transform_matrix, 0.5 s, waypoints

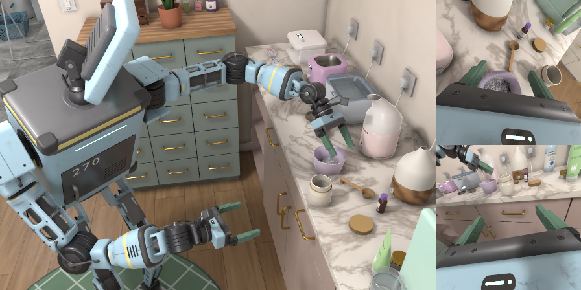R 545 200 905, 34 93 -12, 94 -34 1, 110. L 602 602 963, 73 -16 -67, -5 -98 17, 90. Camera 1103 -377 1792, -60 53 -60, 69 72 -6
right matrix: 0.033 0.940 0.339 0.545 0.112 -0.340 0.934 0.200 0.993 0.007 -0.117 0.905; gripper: 0.110
left matrix: 0.686 -0.052 0.725 0.602 0.090 -0.984 -0.155 0.602 0.722 0.171 -0.671 0.963; gripper: 0.090

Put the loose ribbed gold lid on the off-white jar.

right matrix: 0.022 0.967 0.253 0.537 0.095 -0.254 0.963 0.181 0.995 0.003 -0.098 0.947
left matrix: 0.712 0.228 0.664 0.704 0.220 -0.971 0.098 0.496 0.667 0.077 -0.741 0.970
